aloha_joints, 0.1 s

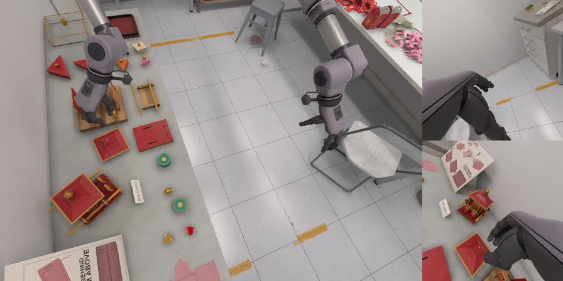R joints -48 39 92 -15 -46 112, 148 -582 978, 0 0 -100, 34 -94 0, 22, tips 15 29 124, 22 66 126, 5 65 125, -11 40 66, -27 38 60. L joints 31 -16 45 155 41 -162, 609 -15 1002, 0 0 -100, -100 0 0, 96, tips 15 12 123, 26 -105 124, 5 -106 125, -16 -106 122, -40 -102 103. Torso joints 755. Base. Camera 609 -538 1570, -29 32 -90, 58 81 10
[0.533, -0.282, 0.778, 2.702, 0.710, -2.831, 1.00, 0.015, 0.012, 0.123, 0.026, -0.105, 0.124, 0.005, -0.106, 0.125, -0.016, -0.106, 0.122, -0.040, -0.102, 0.103, -0.834, 0.689, 1.612, -0.268, -0.796, 1.948, 0.23, 0.015, 0.029, 0.124, 0.022, 0.066, 0.126, 0.005, 0.065, 0.125, -0.011, 0.040, 0.066, -0.027, 0.038, 0.060, 0.755, 0.000, 0.000, 0.000]

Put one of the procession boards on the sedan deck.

[0.533, -0.282, 0.778, 2.702, 0.709, -2.831, 1.00, 0.015, 0.012, 0.123, 0.026, -0.105, 0.124, 0.005, -0.106, 0.125, -0.016, -0.106, 0.122, -0.040, -0.102, 0.103, -0.804, 0.643, 1.526, -0.256, -0.820, 2.040, 0.22, 0.015, 0.029, 0.124, 0.022, 0.065, 0.126, 0.005, 0.065, 0.125, -0.011, 0.040, 0.065, -0.027, 0.038, 0.059, 0.755, 0.000, 0.000, 0.000]
